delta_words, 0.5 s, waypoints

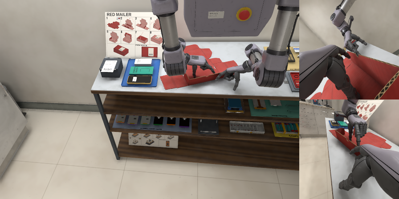R 357 962 1029, -30 91 -28, -70 -1 72, 63, tips 15 1 124, 27 114 119, 5 43 74, -11 40 66, -27 38 59. L 245 946 1123, 45 89 -3, -89 45 12, 74, tips 10 19 119, 25 -97 126, 5 -43 75, -11 -40 66, -27 -38 60. Base. Camera 987, -6 71 70, 100 9 0

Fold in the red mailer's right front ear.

R right 37 up 1 away 18 tipaway 0 close 14t500504499i498476506m500500500r500500499l500499500 L right 8 down 11 near 12 tipnear 2 tipright 4 close 18t517488504i500500500m500500500r500499500l500500500 B500500500
